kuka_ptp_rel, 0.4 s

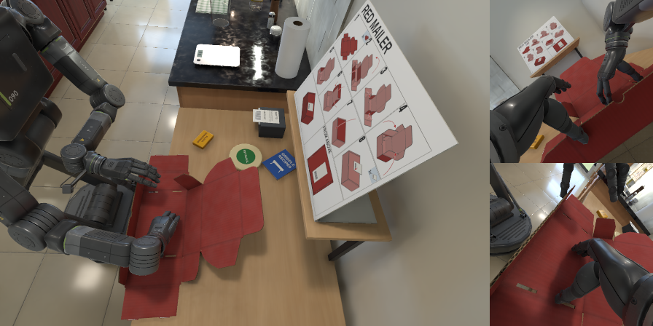R joints 35 24 1 62 58 -104 -96, 477 -322 815, 3 3 -100, -3 100 3, 96, tips 15 -12 123, 21 106 124, 3 107 125, -12 107 122, -28 104 102. L joints 35 -7 -86 91 -43 -83 80, 405 -190 906, 66 -12 -74, -73 12 -67, 96, tips 15 16 122, 21 -106 124, 4 -106 125, -13 -107 122, -28 -104 102. Torso joints 334. Base. Camera 686 -585 1647, 6 56 -82, 100 1 7

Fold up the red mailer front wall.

R: PTP_REL {A1 -0.13, A2 0.03, A3 0.07, A4 0.24, A5 0.05, A6 -0.06, A7 0.06}
R: GRIP(89.0)
R: SET_thumb({thumb_x 0.8, thumb_y 2.9, thumb_z -0.1})
L: PTP_REL {A1 3.97, A2 0.46, A3 -1.47, A4 -5.44, A5 5.31, A6 3.06, A7 4.45}
L: GRIP(86.1)
L: SET_thumb({thumb_x 0.4, thumb_y -3.0, thumb_z 0.8})
